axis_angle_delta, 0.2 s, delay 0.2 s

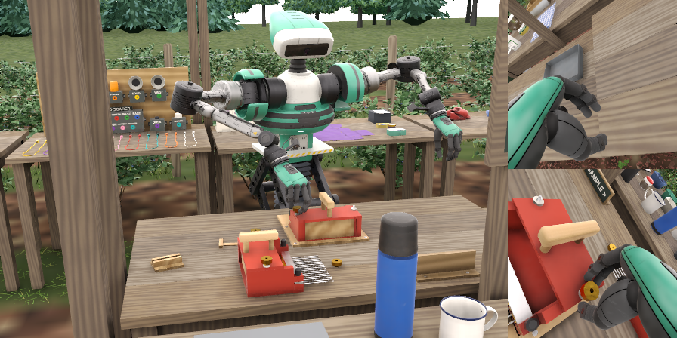R 510 -241 941, -1 -1 -100, 93 36 -1, 30, tips 15 24 124, 24 70 126, 6 70 125, -10 40 63, -22 39 58. L 432 378 1008, 0 1 -100, -100 -8 0, 32, tips 15 -23 124, 24 -70 126, 6 -70 125, -10 -40 66, -21 -39 59. Base. Camera 1879 -911 1505, -90 35 -28, 37 93 -3

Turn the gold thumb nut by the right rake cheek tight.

right position: 0.2 -0.3 0.0; rotation: 0.00 0.00 1.00 33.1; gripper: 3.0; thumb: 0.0 0.0 0.0; index: 0.0 -0.1 0.0; middle: 0.0 -0.1 0.0; ring: 0.0 0.0 0.2; little: 0.0 0.0 0.0
left position: 0.0 0.0 0.0; gripper: 3.2; thumb: 0.0 0.1 0.0; index: 0.0 -0.1 -0.1; middle: 0.0 -0.1 0.0; ring: 0.0 0.0 0.0; little: 0.0 0.0 0.0
base: 0.0 0.0 0.0
